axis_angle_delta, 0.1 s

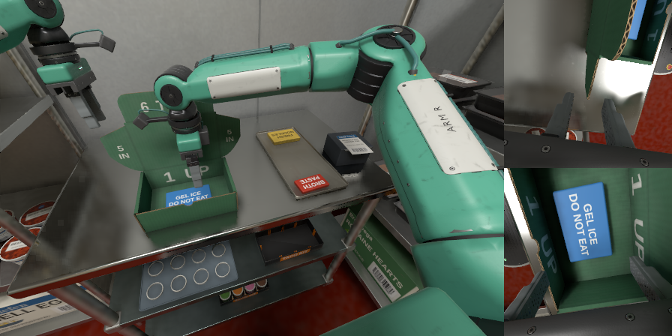R 567 -9 123, 0 1 -100, 100 -1 0, 101. L 666 190 248, -8 -7 -99, -100 2 8, 36. Base. Head -18 40. Camera 137 -24 468, 73 -24 -65, -31 -95 0

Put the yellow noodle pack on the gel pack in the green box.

right position: -0.2 -5.7 0.2; rotation: -0.22 0.97 -0.13 0.2
left position: 0.0 -0.1 0.0; rotation: 1.00 0.09 -0.02 0.2
base: 0.0 0.0 0.0
